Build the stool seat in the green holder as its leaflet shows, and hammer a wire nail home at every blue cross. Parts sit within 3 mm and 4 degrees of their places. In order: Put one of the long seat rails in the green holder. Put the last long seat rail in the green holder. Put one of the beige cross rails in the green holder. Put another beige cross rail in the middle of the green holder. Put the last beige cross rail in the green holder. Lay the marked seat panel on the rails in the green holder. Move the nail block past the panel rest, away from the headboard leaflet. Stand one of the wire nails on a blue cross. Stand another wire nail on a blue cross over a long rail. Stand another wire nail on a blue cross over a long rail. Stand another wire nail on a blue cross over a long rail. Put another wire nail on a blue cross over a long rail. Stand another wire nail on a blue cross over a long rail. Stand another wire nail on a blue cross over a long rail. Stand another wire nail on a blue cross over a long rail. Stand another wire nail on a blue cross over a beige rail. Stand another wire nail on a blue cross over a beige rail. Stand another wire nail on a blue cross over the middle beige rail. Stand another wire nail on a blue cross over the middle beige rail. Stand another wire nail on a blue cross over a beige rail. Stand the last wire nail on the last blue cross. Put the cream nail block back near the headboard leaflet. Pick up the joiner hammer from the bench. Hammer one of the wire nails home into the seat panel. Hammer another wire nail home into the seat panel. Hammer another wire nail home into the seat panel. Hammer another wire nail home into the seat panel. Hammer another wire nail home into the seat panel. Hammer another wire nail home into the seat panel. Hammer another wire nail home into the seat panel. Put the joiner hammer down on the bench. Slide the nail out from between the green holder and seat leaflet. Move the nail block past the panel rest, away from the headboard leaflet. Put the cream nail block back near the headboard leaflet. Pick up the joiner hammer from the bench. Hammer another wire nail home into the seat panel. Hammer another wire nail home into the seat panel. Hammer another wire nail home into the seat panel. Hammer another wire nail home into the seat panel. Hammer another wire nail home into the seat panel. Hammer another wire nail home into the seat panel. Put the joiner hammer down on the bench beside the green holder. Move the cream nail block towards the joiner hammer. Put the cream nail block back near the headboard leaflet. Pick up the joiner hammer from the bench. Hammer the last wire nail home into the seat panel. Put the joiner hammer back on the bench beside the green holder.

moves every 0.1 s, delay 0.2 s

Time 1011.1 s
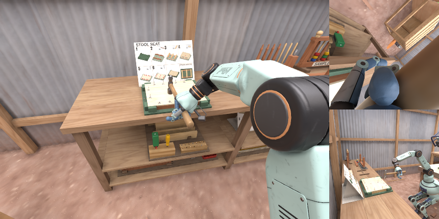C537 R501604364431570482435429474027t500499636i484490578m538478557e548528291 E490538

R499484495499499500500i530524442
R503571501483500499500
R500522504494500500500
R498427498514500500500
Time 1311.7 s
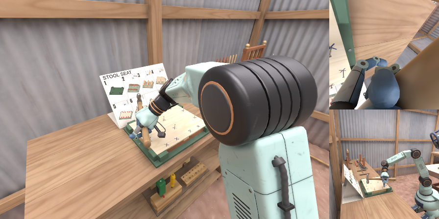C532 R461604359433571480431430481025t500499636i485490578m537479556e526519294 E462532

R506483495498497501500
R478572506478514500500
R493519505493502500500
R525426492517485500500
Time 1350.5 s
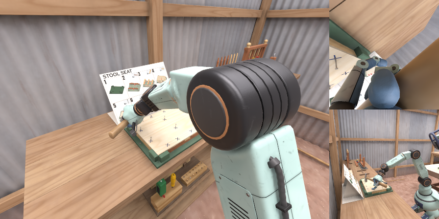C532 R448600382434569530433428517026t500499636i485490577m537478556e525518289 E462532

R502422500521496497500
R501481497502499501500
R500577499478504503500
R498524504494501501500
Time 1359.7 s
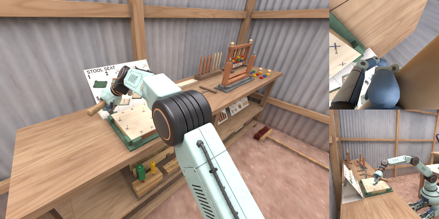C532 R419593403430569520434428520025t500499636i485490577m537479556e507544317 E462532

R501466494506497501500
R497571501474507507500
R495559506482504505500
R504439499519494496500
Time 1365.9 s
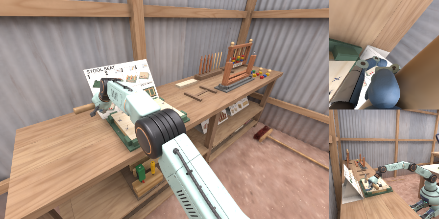C532 R408598415443568546446427542025t500499636i485490577m537478556e497555318 E462532

R490579510483512509500
R506459496511492491500
R507450490510489495500m443529462
R495540504487509511500
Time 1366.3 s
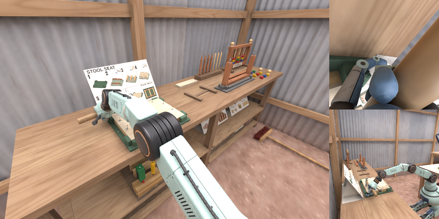C532 R408612416447571547447429548025t500499636i485491577m537478558e496559319 E462532

R491566510483511511500
R504461497511492493500
R506450490510488495500i530522443
R495540504487508512500
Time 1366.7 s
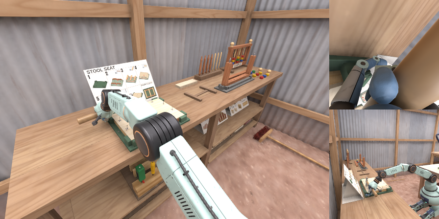C532 R408612416448571547447430548025t500499636i485491577m537478557e496559319 E462532

R491567510483511511500
R504460497510492493500
R506449490510488496500
R496541504487508512500i530523443
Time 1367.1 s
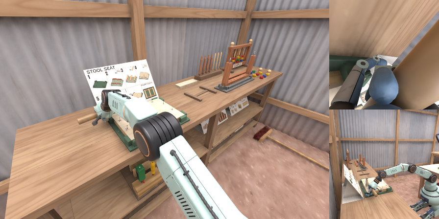C532 R407613416446571546448429548025t500499636i485491577m537478558e495559320 E462532

R491567510483511511500
R504463497510492493500m443528464
R506450489510488495500
R495542504486508511500i530524443
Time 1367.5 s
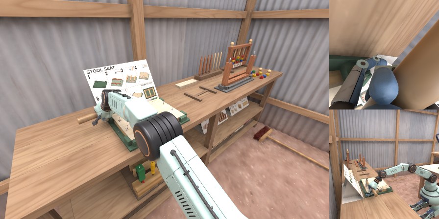C532 R407613416446570546449429548025t500499636i485491576m537478558e495559320 E462532

R490568510483511511500
R503463497510492493500
R506450489510488495500
R495540504487508511500
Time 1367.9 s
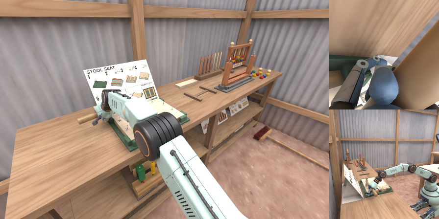C532 R407613416446571546448429548025t500499636i485490576m537478558e495559320 E462532

R491567510483511511500
R504461497510492493500
R506449489510488495500
R495539504487508511500
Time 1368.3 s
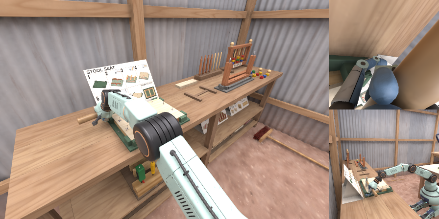C532 R408612416448571547447430548025t500499636i485490577m537478557e496559319 E462532

R490567510483511511500
R503461497510492493500
R506450489510488495500
R495539504488507512500m443527464
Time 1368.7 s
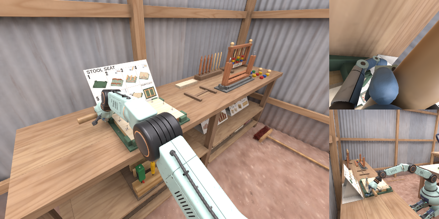C532 R408612416448571547448430548025t500499636i485490577m537478557e496559319 E462532

R491567509484510511500
R504462496510492493500
R506450489509489495500
R495541505487508511500
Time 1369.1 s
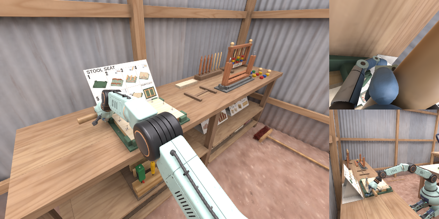C532 R408612416448571547448429548025t500499636i485490577m537478557e496559319 E462532

R490567510484510511500
R504461496510492493500
R506450489509488495500
R494541504487508511500
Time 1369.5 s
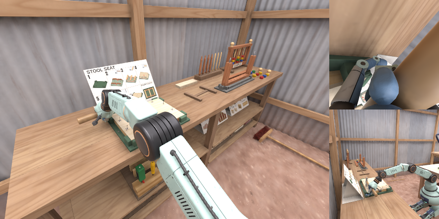C532 R408612416448571547448429548025t500499636i485490577m537478557e496559319 E462532

R490568510484511511500
R504461496510491493500
R506450489509488495500
R495542504487508511500
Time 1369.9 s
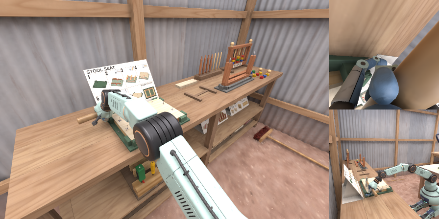C532 R408612416448571548448429548025t500499636i485490577m537478557e496559319 E462532

R490568510484510510500
R504461496511492492500
R506450489510489495500
R495540504487508511500
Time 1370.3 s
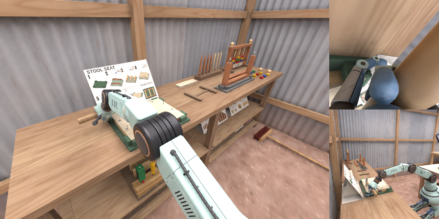C532 R408612416448571547447430548025t500499636i485490577m537478557e496559319 E462532

R490568510483510511500
R503462496510491493500
R506450489510488495500
R495543504487508511500
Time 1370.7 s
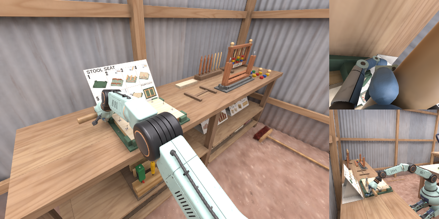C532 R408612416448571547448429548025t500499636i485490577m537478557e496559319 E462532

R488580512480513513500
R498494502502497498500
R503454489509487495500i529524444
R501466495
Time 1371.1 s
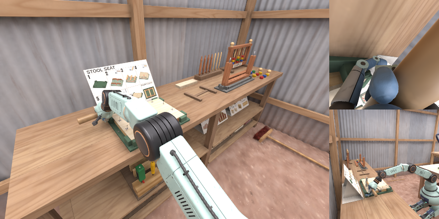C532 R408613417447571547449429549025t500499636i485490577m537478558e495560320 E462532

R499496499499499502500
R498507501497501502500
R499504500498501501500
hold
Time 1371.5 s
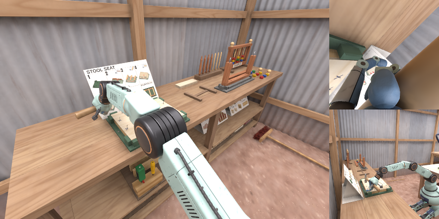C532 R408602415445569547442428538025t500499636i485490577m537478556e497555317 E462532

hold
R501499500501500499500
hold
R501499499501500498500
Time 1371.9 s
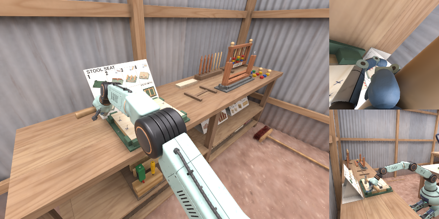C532 R407603415444569545444428540025t500499636i485490577m537478556e497556318 E462532

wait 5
R501499499i530524443
hold
hold
R508462493509494492500
R512443489514492489500
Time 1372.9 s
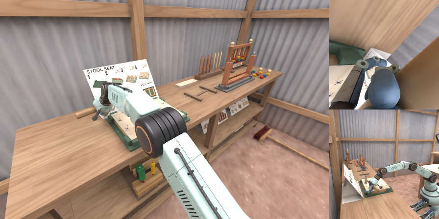C532 R408603415443569546444427540025t500499636i485490577m537478556e497555318 E462532

R502514500495504502500
R487595513476516513500
R495529507495503501500
R512422488520487487500m443528463
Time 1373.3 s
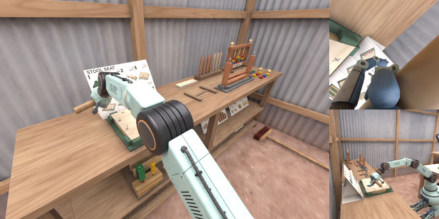C532 R409595414444568547441427535025t500499636i485490577m537478556e498551317 E462532

R504481496503497500500
R490577511480513513500
R494528506495503502500
R512424489519487488500
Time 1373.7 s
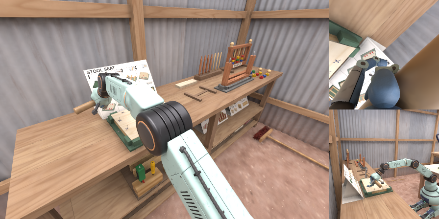C532 R409595414445568548441428536025t500499636i485490577m537479556e497552318 E462532

R504479495503497500500i530524443
R490576511480513513500
R494529507494503502500
R512423489519487487500
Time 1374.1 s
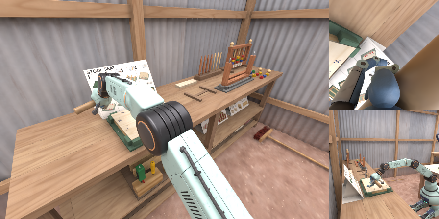C532 R409595414445568548441427535025t500499636i485490577m537479556e497551317 E462532

R504479495503496501500
R490577511480513513500
R494528507495503502500
R512423488519487488500
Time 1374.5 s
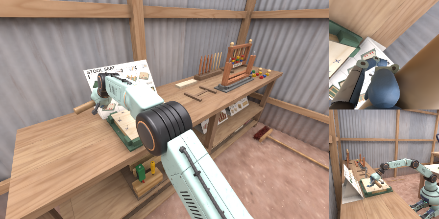C532 R409595414445568548441427535025t500499636i485490577m537479556e497551318 E462532

R504479495503497501500
R489582512479514514500
R488558512487507507500
R503467496508494495500
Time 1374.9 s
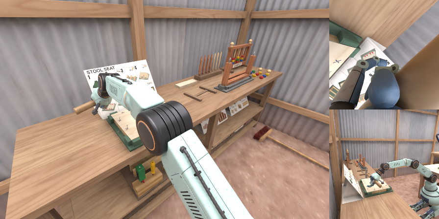C532 R409595414445568548441427536025t500499636i485490577m537479556e497551318 E462532

R503461492507491498500
R502485498501497501500
R499505501498501502500
R499506501498501502500m443527464
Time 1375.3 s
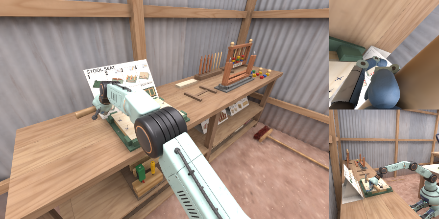C532 R408601414445569546442428538025t500499636i485490577m537478556e497554318 E462532

hold
hold
R500499499501500498500
R500499499501500497500
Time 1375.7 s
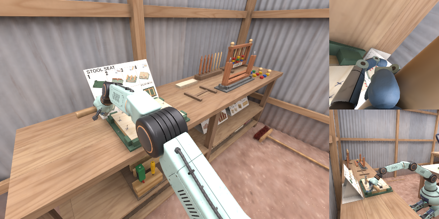C532 R408603415442568544446427542025t500499636i485490577m537478556e498555318 E462532

hold
hold
hold
R506470496509497493500
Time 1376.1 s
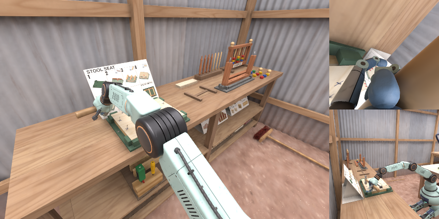C532 R408603415442569544445427541025t500499636i485490577m537478556e497555318 E462532

R508458495512496490500
R498527503493507503500m442527464
R488599514476517514500
R496529506495504501500i530523443
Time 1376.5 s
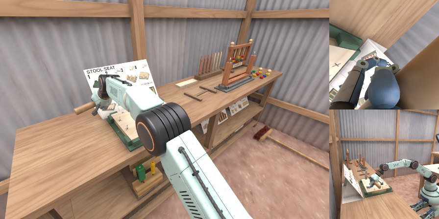C532 R409593414444567549441427534025t500499636i485490577m537478556e498550316 E462532

R510433487516487487500
R501488498500497504500
R492576510480514516500i530523443
R495527506494503504500
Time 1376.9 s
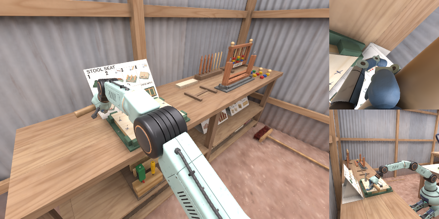C532 R409595415446568550440428535025t500499636i485490577m537479556e497553317 E462532

R509433487515487489500
R501487497500496504500
R492574509480513516500
R495527506494503504500
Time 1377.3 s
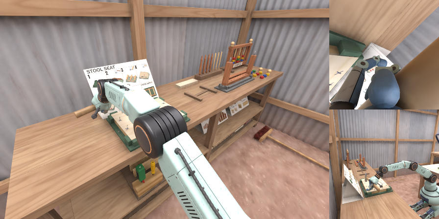C532 R409599415448570549440429537025t500499636i485490577m537479556e497553316 E462532

R510431488515487489500i530523444
R501487497500496504500m443527464
R491574510480513516500
R494526506494503504500
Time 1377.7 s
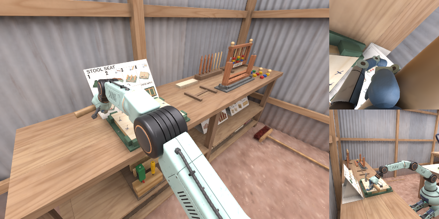C532 R409596415446568550441428535025t500499636i485490577m537479556e497553317 E462532

R509431487515487489500
R501486496501496504500
R491578510479514516500
R491548510489506508500
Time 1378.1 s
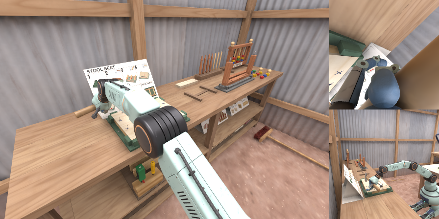C532 R409596415446568550441428535025t500499636i485490577m537478556e497553317 E462532

R503460492508490494500
R503457493508488497500i529524444
R500478497
R498504500498500503500
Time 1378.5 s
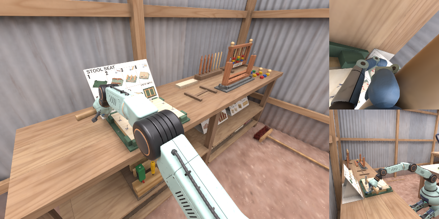C532 R408602415447570548442429540025t500499636i485490577m537478556e496557318 E462532

R498506501498501502500
R500502500499501501500
hold
R501498499500500499500m443528463
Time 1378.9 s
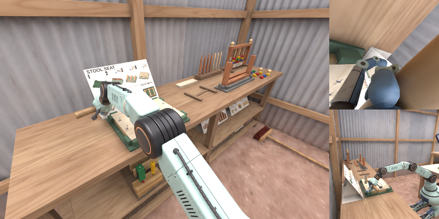C532 R407603415444569546445428542025t500499636i485490577m537478556e497556318 E462532

hold
hold
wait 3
R501495499e500496499
R501490499e500494498
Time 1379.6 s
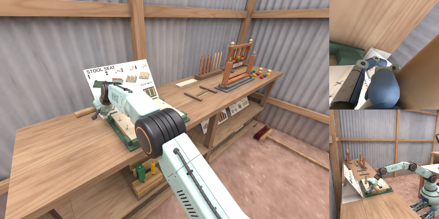C532 R407603415443569545446427542025t500499636i485490577m537478556e497556319 E462532

R501485499i529524443e501491499
R501483499501500497500e501489498
R501476499e501486498
R501475498501500498500e501484499
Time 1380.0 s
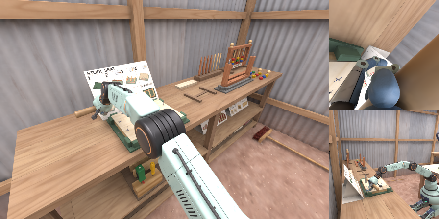C532 R407603416443569545446427542025t500499636i485490577m537478556e496557319 E462532

R501471499e501483499
R501468500e500485500
R501471500e500486500
R500476500e500486500
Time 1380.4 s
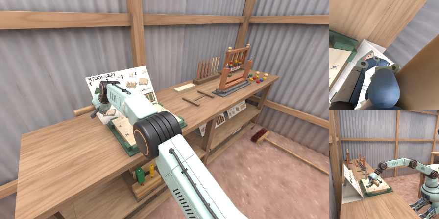C532 R405602418443569546446427542025t500499636i485490577m537478556e494561322 E462532

R500478500e500485500
R500478499e500485500
R500476500e500485500
R500477500e499485501
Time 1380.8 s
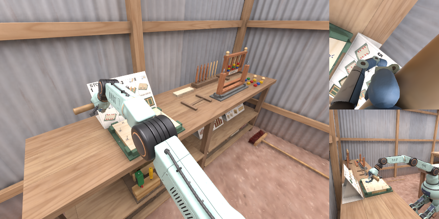C532 R403602421443569546446427542025t500499636i485490577m537478556e492566325 E462532

R501477500i530523443e500484501
R501478500e500482500
R500477500e500481500
R500478499e500479500
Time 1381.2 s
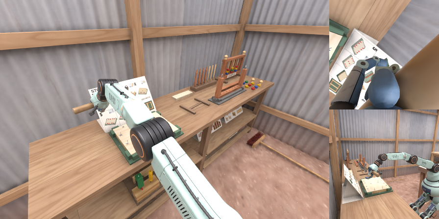C532 R401602423444569546446427542025t500499636i485490577m537478556e490570327 E462532

R500477499e500477500
R500477500e500475500
R501476500e500474500
R501475499e500471499
